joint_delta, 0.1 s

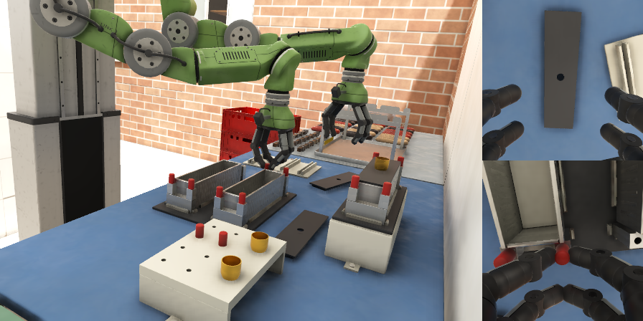R joints -46 15 41 42 41 -120 -89, 436 174 76, 1 1 -100, -100 7 -1, 7, tips 18 -11 146, 18 12 145, -18 6 143, -18 -5 143. L joints 20 11 66 23 43 -123 6, 562 376 141, 0 0 -100, -96 28 0, 71, tips 19 44 146, 18 -44 147, -18 -43 147, -18 44 146. Torso joints 823. Base. Camera 793 -649 325, -46 85 -27, 87 49 8

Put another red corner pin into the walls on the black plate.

R500500499500500501500501t500499500i500501500m500501500r500499500 L500501500499500500500501t500501500m500500500r500500500 B500500500
